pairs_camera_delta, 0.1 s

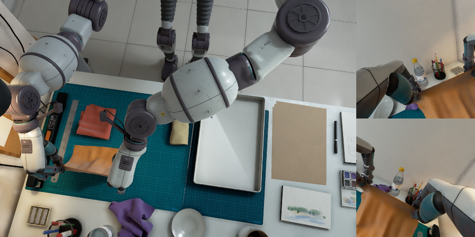R -385 158 845, 17 48 86, -11 88 -46, 0, tips 21 48 154, 31 63 155, 6 60 154. L -186 189 824, -24 42 87, 14 -88 46, 0, tips 23 -47 154, 31 -63 155, 6 -59 154. Base. Camera 1038, 1 -29 -96

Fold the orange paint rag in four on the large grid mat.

R: position x=-3 y=+12 z=+2 rotation rx=+1.9 ry=+0.0 rz=-0.1 thumb thumb_x=+1 thumb_y=+18 thumb_z=-6 index index_x=-1 index_y=-12 index_z=-5 middle middle_x=+0 middle_y=-4 middle_z=-2 | L: position x=+0 y=+14 z=+3 rotation rx=+1.7 ry=+0.6 rz=-0.1 grip=+1 thumb thumb_x=-1 thumb_y=-16 thumb_z=-6 index index_x=-1 index_y=+10 index_z=-3 middle middle_x=+0 middle_y=+2 middle_z=-1 | base forward=+0 left=+0 turn_left=+0.0
